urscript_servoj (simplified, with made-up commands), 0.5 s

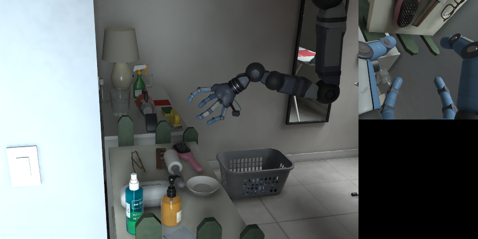R joints 14 -14 124 11 -60 -9, 383 -132 1173, 72 -27 -64, 63 -15 76, 100, tips 0 -58 147, 58 0 147, 0 58 147, -58 0 147. Torso joints 684. Base. Camera 763 1199 1668, -20 -91 -36, -98 21 2
servoj([0.2429, -0.2418, 2.1719, 0.1848, -1.0545, -0.1618])
rq_move(85)
set_thumb([0.000, -0.058, 0.147])
set_index([0.058, 0.000, 0.147])
set_middle([0.000, 0.058, 0.147])
set_ring([-0.058, 0.000, 0.147])
set_torso([0.684])
set_base([0.000, 0.000, 0.0000])

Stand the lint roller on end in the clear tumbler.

servoj([-0.3196, -0.1672, 1.9576, 0.6370, -0.8466, 0.3171])
rq_move(84)
